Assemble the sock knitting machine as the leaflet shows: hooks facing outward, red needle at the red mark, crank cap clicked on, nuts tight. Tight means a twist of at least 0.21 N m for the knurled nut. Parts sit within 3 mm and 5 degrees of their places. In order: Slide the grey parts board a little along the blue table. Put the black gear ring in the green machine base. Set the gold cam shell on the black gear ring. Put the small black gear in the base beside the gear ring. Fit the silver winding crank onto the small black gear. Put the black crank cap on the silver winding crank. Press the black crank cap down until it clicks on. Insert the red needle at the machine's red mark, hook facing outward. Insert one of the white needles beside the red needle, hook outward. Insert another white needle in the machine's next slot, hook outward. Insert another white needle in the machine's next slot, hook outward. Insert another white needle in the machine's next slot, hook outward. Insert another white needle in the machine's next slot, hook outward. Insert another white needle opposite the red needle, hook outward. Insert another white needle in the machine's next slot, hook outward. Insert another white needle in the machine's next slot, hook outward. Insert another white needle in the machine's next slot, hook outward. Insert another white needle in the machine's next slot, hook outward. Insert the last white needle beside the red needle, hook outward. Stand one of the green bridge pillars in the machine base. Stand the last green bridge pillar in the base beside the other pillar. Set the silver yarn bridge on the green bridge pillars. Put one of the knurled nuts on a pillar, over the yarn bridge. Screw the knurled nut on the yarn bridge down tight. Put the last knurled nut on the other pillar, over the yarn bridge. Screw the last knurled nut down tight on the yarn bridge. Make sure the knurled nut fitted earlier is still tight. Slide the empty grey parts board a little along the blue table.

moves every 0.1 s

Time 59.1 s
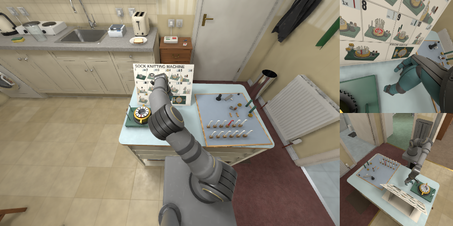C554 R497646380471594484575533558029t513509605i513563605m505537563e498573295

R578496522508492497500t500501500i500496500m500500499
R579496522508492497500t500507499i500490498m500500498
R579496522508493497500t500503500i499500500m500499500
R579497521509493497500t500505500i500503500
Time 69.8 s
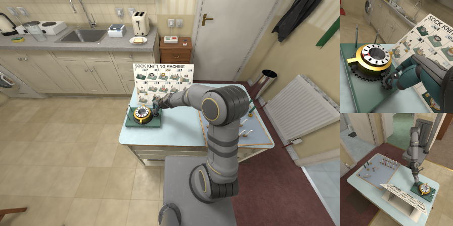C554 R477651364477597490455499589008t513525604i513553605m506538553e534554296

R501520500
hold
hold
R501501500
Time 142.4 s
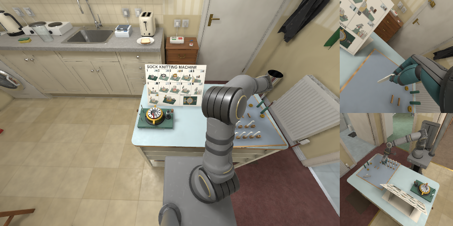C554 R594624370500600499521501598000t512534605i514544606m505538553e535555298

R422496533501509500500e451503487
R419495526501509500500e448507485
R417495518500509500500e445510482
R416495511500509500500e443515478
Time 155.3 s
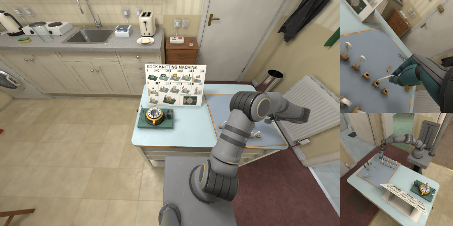C554 R630643345500600500497500600000t512532605i514542605m505537559e562568308

R459477543
R448484552500501500500m500500497
R441490557500502501500
R438493557e459495502
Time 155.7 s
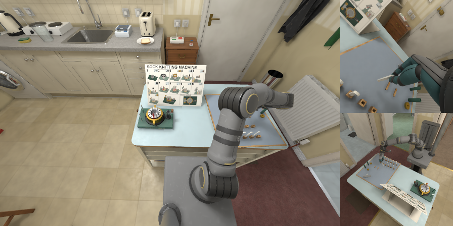C554 R616637361500600500499500600000t512532605i514542605m505537556e550564308

R435494556500502500500i500497498m500500498e459498502
R432494553500502500500e459499500
R429494549500502500500e459499497
R426493544500502500500t502511496m500501498e459499494
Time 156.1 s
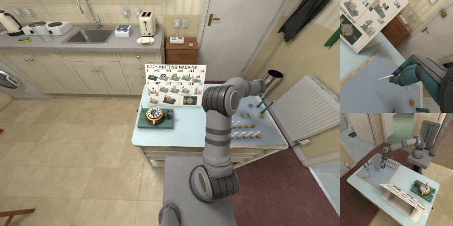C554 R594635378500600500501500600000t512532605i514542605m505537554e537564308

R423493537501502500500e458499491
R420493529501502500500
R417493520501502500500
R416493511500502500500e457496476
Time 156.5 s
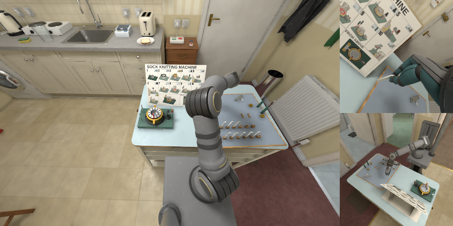C554 R569633389500600500504500600000t512532605i514542605m505538552e524563305

R415493501500502500500e456497471
R416493493500502500500e457497466
R416493485500502500500e458498460
R418493478500502501500e460500456
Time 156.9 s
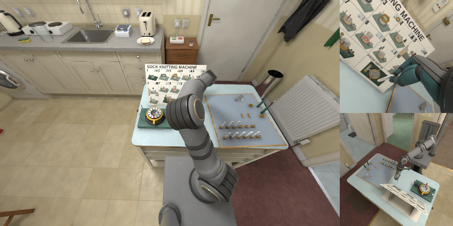C554 R541631388501600500506500600000t512532605i514542605m505538552e509562294

R419494472500502501500
R421494468500502500500
R422494465500502500500
R423494462e465518447
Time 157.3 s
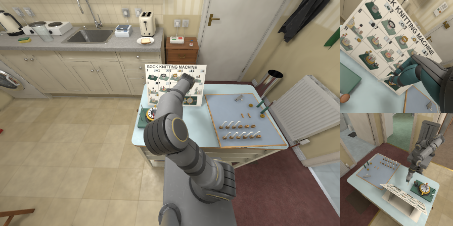C554 R515629379500600501509499600000t512532605i514542605m505538552e497564278

R425495461500502500500
R429496461
R440501466
R457508474499501501500
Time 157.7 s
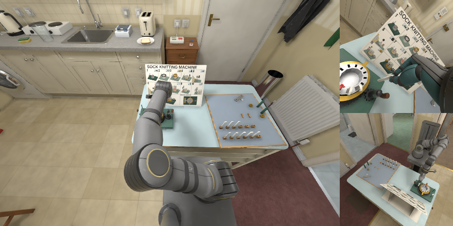C554 R491628367501600501510499599000t512532605i514543605m505538552e488571262

R475511484
R488509493t503510497
R496504498
hold
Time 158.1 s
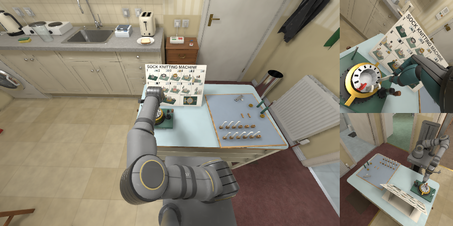C554 R485631362500600500511500599000t513532605i514543605m505538552e486574258

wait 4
R502500501
hold
hold
hold
R503500499499503500500
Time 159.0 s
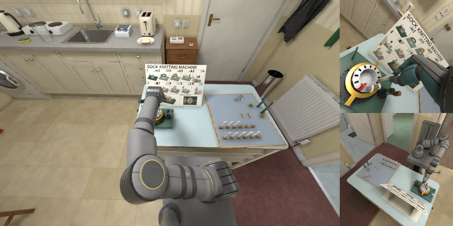C554 R485631363500600500511500599000t513532605i514543605m505538552e486573259

R504501498499506500500
R504502498499506500500
R503503499
R502503500
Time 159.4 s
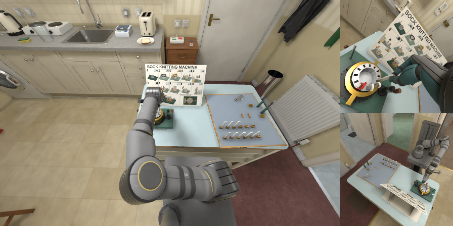C554 R486631362500600499516501599000t513533605i514543605m505538552e485575258

R502503500
R501503501
R501504501
R501504501
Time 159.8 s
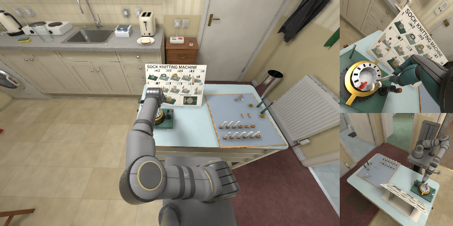C554 R486632362500600499517501599000t513533605i514543605m505538552e485575258

R501505500
hold
hold
hold
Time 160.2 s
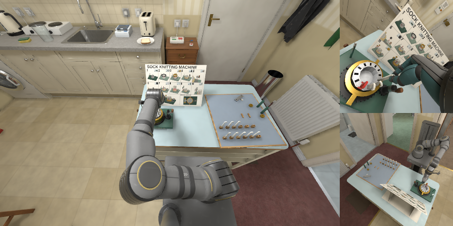C554 R486634362500600499517501599000t513533605i514543605m505538552e485576258

hold
R500511502498500500500
R500522504496500499500e494509510
R500527504
R500525503497500499500
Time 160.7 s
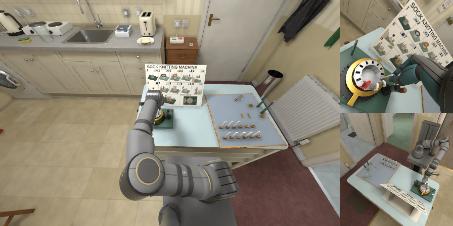C554 R485639362501600496517504598000t513533605i514543605m505538552e484578261

R501516502
hold
R501503501
hold
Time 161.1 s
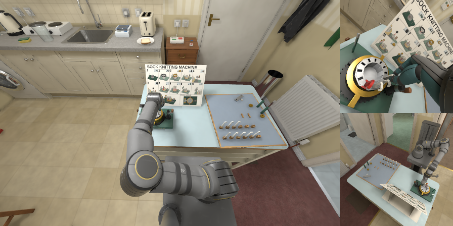C554 R485643363501600495517505598000t513533605i514543605m505538552e483579262

hold
Rt502508498i501497499
Rt501503499i500499500
Rt500499500i500501500
Rt500499500
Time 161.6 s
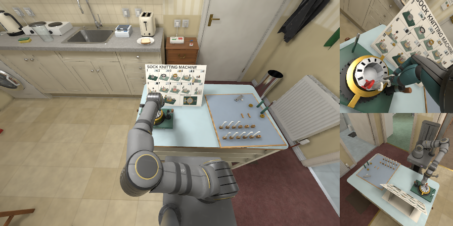C554 R485643363501600495517505598000t513531605i514543606m505538552e483579262

Rt500499500i499502501
Rt500498500i499504501
Rt501496499i499508500m500500502
Rt500497499m500499505
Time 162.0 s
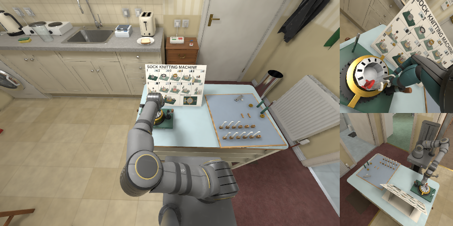C554 R485643363501600495517505598002t513528605i513548606m505538554e483579262

Rt500499499i500504499m500500504
Ri500501500m500498504
Rt500500501m500498504
Rm500499503
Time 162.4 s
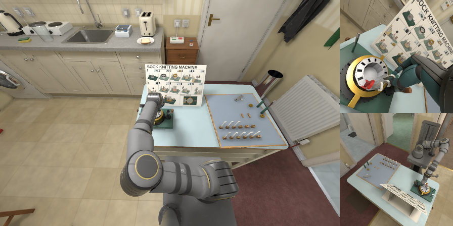C554 R485643363501600495517505598002t513528604i513550606m505535559e483579262

R501497500m500500502
R501489500m500500502
R504481501m500501502
R515479503t500501500
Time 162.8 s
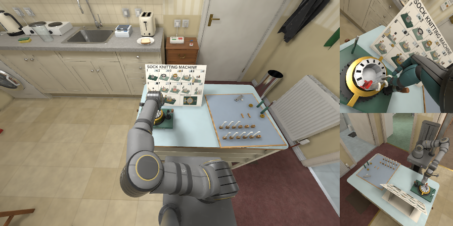C554 R486640363501600495517505598002t513528605i513550606m505536562e483578262

R530482507500499500500
R550490510500498500500e515478515
R568497513e521472523
R578501514501497500500e529468529
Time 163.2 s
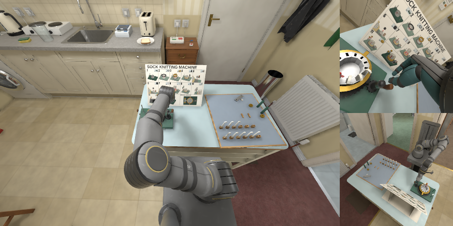C554 R502637366501600495515505599001t513529605i513550606m505536562e488571266

R583503513501497500500e536465533
R585503511501497500500e543466534
R586503508501497500500e548468533
R586503504501497500500
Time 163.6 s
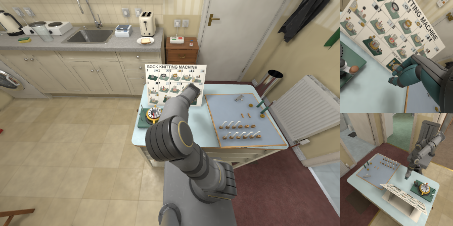C554 R529638369501600496511504599001t513529605i513550606m505536562e501560276

R586503500501497500500
R585503495501497500500
R585502491501497500500e550486521
R584502486501497500500e544492519
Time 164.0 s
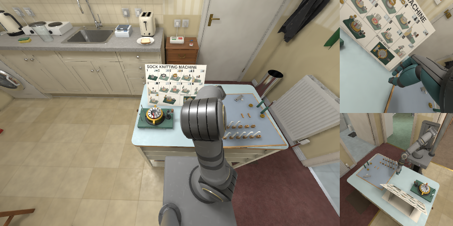C554 R556639368500600497508503600001t513529605i513550606m505536562e519552285

R583502481501497499500e538497519
R581503475501497499500e536500518
R580503470501497500500e534503520
R578503465501497500500e534506521
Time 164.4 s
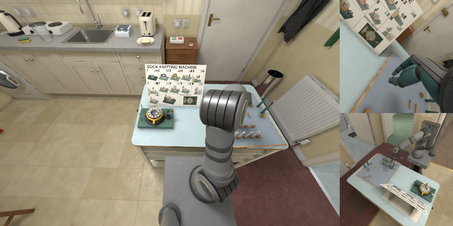C554 R582640359500600498504502600001t513529605i513550606m505536562e531552291

R577503461501497500500e535509522
R574503458501497500500
R573503455500497500500
R571503453500497500500
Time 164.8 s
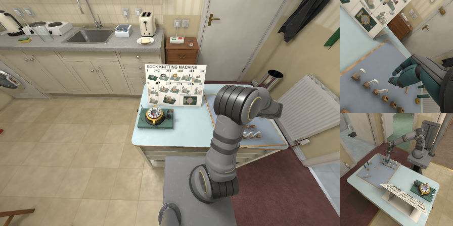C554 R606641346500600499501501600001t513529605i513550606m505536562e543555298

R569503451500497500500
R565504451501497500500e549521512
R559506454e548523509
R545511464
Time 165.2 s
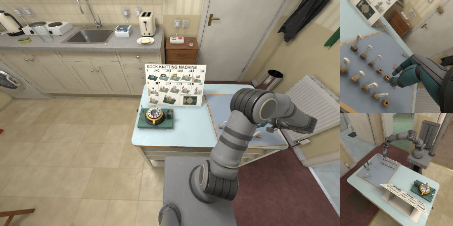C554 R627642330500600500498500600001t513529605i513550606m505536562e558561302

R530515476500499500500
R515513488
R506508495500500500500
hold
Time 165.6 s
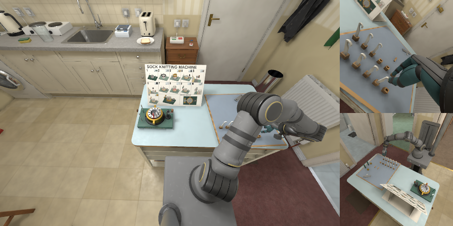C554 R633646326500600500497500600001t513529605i513550606m505536562e566566303

hold
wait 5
R499499500
hold
hold
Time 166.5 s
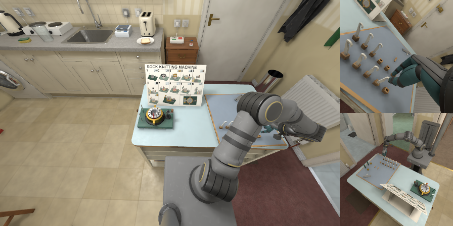C554 R632646326500600500497500600001t513529605i513550606m505536562e566565303

hold
R500505500t500498500i500502500
R500511500500501500500
R500515500
R500515500
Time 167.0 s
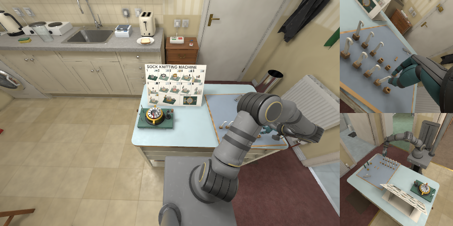C554 R632648326500600500498500600004t513528605i513551606m505536562e567566303

R500511500
hold
hold
hold
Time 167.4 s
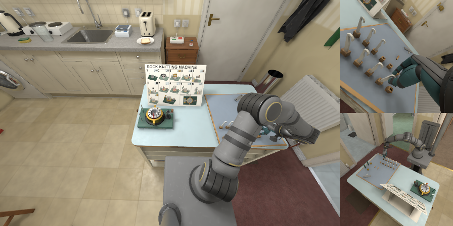C554 R632651326500600500498500600004t513527605i513552606m505536562e567567304

hold
Rt500507500i500494500
hold
Rt500507500i501494500
Rt500503499i501496499
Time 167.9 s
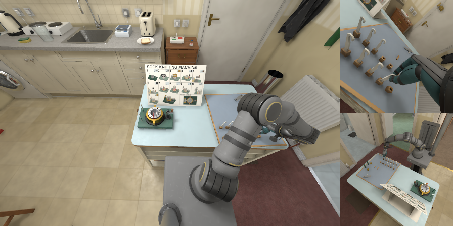C554 R632651326500600500498500600000t513533605i514547606m505536562e567567304

R500495500t500506498i501493498m500500499
R500486500t501509496i501490496m500500497
R499476501i501491497
R498468503t501509497m500500497
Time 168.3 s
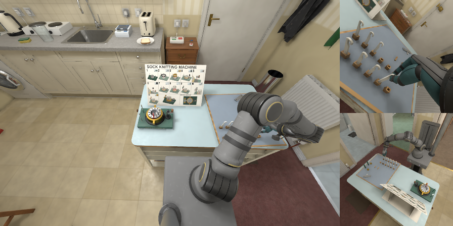C554 R632647326500600500498500600000t513534604i514545605m505537559e566566303

R491463511500499500500m500500497e482485494
R482458523500498500500e473483494
R469460538500497500500m500500497e466482495
R459466550500496500500
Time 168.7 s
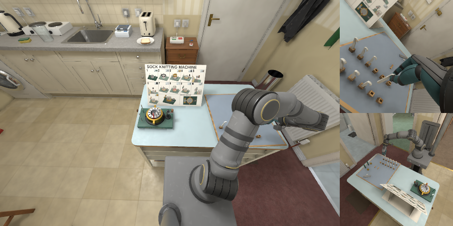C554 R626634334500600500496500600000t513534604i514545606m506537556e559560301

R452474558500496500500
R447482561500496500500m500500498
R444488561500496501500
R442492560500495501500e469498501
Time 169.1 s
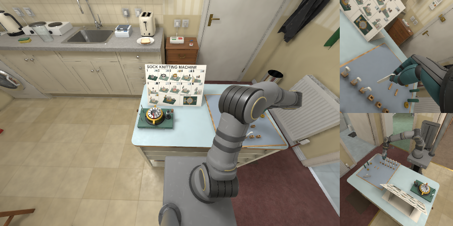C554 R609628353500600500491500600000t513534604i514545606m506537554e547556299

R440495558500495500500m500501499e470501503
R437497556500495500500e471503504
R434498553501495500500e472503502
R432499548501494500500e472503501
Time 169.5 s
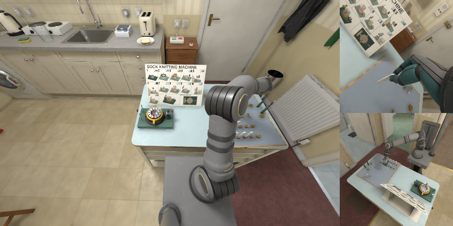C554 R589627371500600499486501599000t513534604i514545606m506538553e537557300

R428500543501494500500
R425500537500494500500
R422500529500494500500
R420499521500494501500e472498487
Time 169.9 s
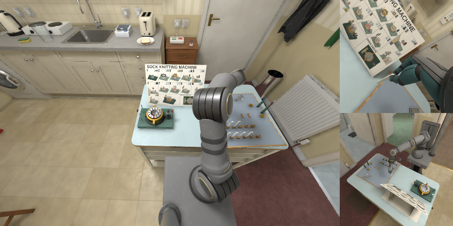C554 R564627383501600499479501598000t513534604i514545606m506538553e529557299

R418499512501494501500e472497483
R417500505500495501500e472496479
R418500497500495500500e475494474
R418499491500494500500e477493471
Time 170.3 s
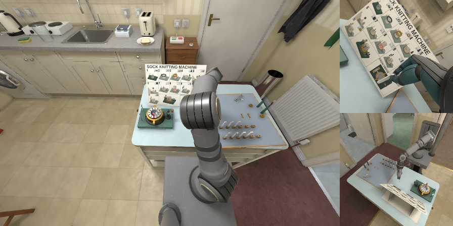C554 R537627385500600500473500596000t513534604i514545606m506538553e519556293

R419499484500494500500e479493469
R420499479500494501500e481494468
R420500476500495501500e482496467
R422500473500495501500e482498467
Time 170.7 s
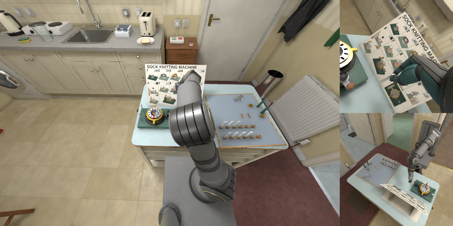C554 R511627378500600500467500594000t513534604i514545606m506538553e513554283

R424500471500495500500e481501468
R428501470500495500500e481503470
R439505474500496500500
R456511481
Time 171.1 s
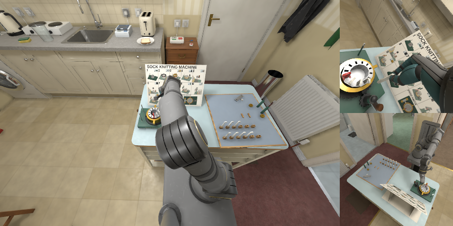C554 R488628369500600500463500593000t513534604i514545606m506538553e507555273

R474512489500498501500
hold
R497504498
hold
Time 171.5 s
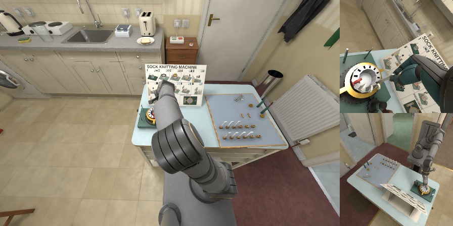C554 R483630367500600500462500592000t513534604i514545606m506538553e505556271

R501500500
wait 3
Rt502508498
R502500501
hold
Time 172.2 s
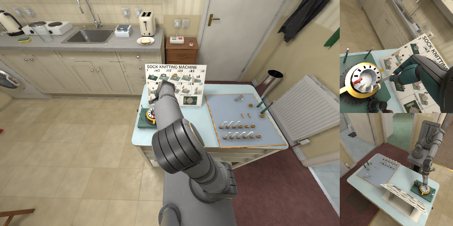C554 R483630367500600500461500592000t513534605i514545606m506538553e505556272

hold
hold
R501500500
R501501500500499500500
R501504500
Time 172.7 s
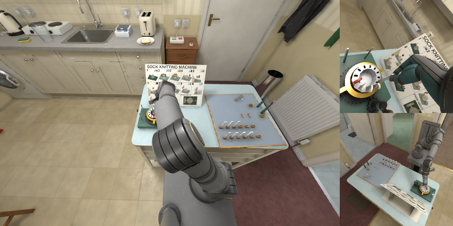C554 R484631367500600500461500592000t513534605i514545606m506538553e505555272

R502507500
R502507500
R501506500
R501504500
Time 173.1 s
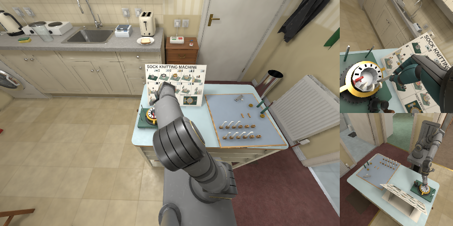C554 R484633367500600500461500592000t513534605i514545606m506538553e505555273

hold
hold
hold
R501511500
R502521500500500501500
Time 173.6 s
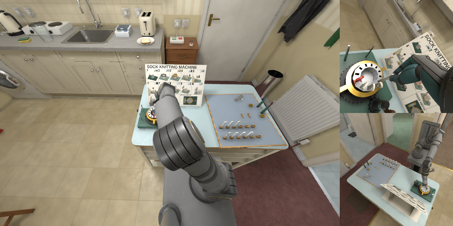C554 R484634367500600500461500592000t513534605i514545606m506538553e505556273

R502527500501500501500
R502525500
R502517500
hold
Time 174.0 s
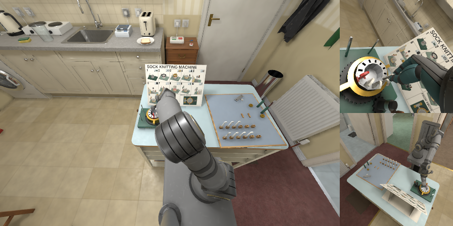C554 R484642367499600501461499592000t513534605i514545606m506538553e506556277

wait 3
Rt501504499i501496499
Rt500499500i500499500
Ri500501500
Rt500499500i500501500
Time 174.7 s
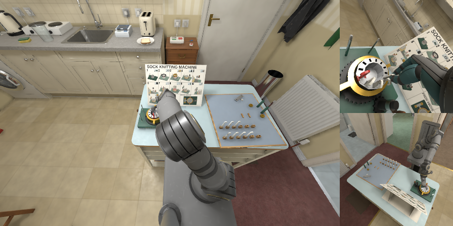C554 R484643367499600501461498592000t513533605i514546606m506538553e506556277

Rt500498500i499502500
Rt500497500i499503500
Rt500496499i499504499
Ri500503499m500499502
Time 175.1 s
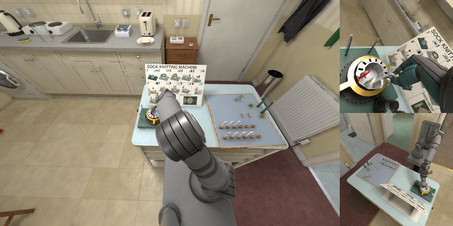C554 R484643367499600501461498592000t513531604i513549605m506538553e506556277

Rt500497500
Rm500500502
Rt501496501
Rm500500501
R501494499t501495501
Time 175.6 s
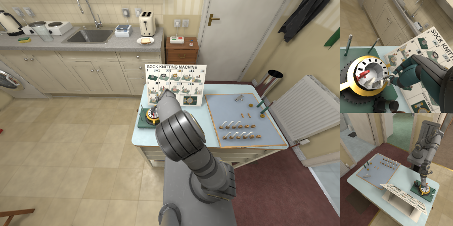C554 R484643367499600501461498592001t513530604i513550605m506537556e506556277

R501484499e499498491
R508479498501503498500e497498484
R520480496502507493500e491501477
R536488493503513487500t500499500i500499500m500500502e481508471
